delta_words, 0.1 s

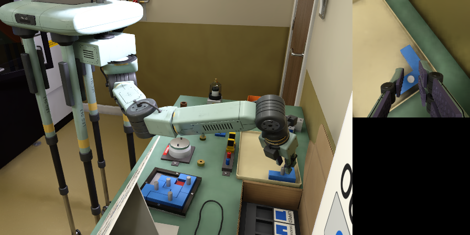R 315 530 720, 39 85 36, 68 0 -73, 24. Base. Camera 596, -1 46 89, 100 1 0

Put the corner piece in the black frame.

R down 12 B500500500
